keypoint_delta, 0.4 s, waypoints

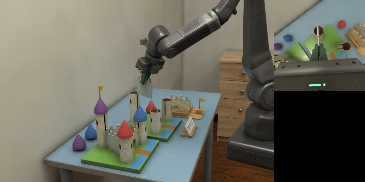R 18 334 1221, -29 87 40, 81 0 59, 2. Base. Camera 566, -1 30 96, 100 3 0

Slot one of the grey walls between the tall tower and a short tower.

R500584500503500502495500497 B500500500
